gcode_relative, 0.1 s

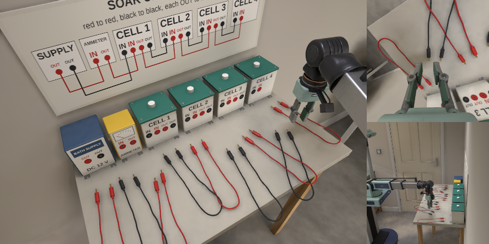R 742 -241 97, 0 0 -100, 39 92 0, 24. Base. Camera 441 306 629, 64 -29 -72, -47 -88 -6

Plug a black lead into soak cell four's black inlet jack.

G4 P0
